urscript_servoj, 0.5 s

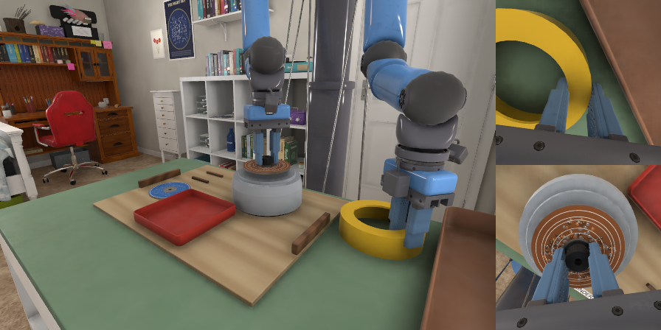R joints -42 19 76 0 -95 168, 429 104 120, 0 0 -100, 81 -59 0, 27. L joints 28 9 75 0 -85 -66, 440 406 41, 0 0 -100, 62 79 0, 25. Torso joints 818. Base. Camera 905 463 295, -71 -63 -31, -65 76 -2
servoj([-0.7410, 0.3332, 1.3270, -0.0011, -1.6593, 2.9375]) # right
rq_move(182) # right
servoj([0.4878, 0.1618, 1.3165, 0.0020, -1.4800, -1.1525]) # left
rq_move(187) # left
set_torso([0.818])
set_base([0.000, 0.000, 0.0000])

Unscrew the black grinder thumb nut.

servoj([-0.7405, 0.3331, 1.3278, -0.0012, -1.6600, 2.8805]) # right
rq_move(255) # right
servoj([0.4879, 0.1604, 1.3246, 0.0020, -1.4866, -1.1521]) # left
rq_move(130) # left
set_base([0.000, 0.000, -0.0001])
